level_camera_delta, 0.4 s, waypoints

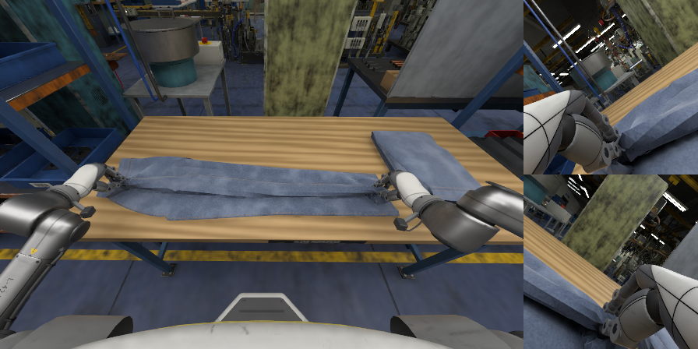R 390 468 350, 0 87 50, -1 -50 87, 0, tips 17 40 134, 25 54 136, 7 54 136, -11 52 132. L -491 468 381, 0 87 50, 0 50 -87, 0, tips 18 -44 133, 26 -56 136, 5 -53 135, -11 -51 132. Base. Head 0 49. Camera 526, 0 75 66, 100 0 0

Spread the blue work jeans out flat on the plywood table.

R500496502500500500500t506543476i492473485m499486491 L500500500t506460476i491529485m500513493 B500500500 E500500
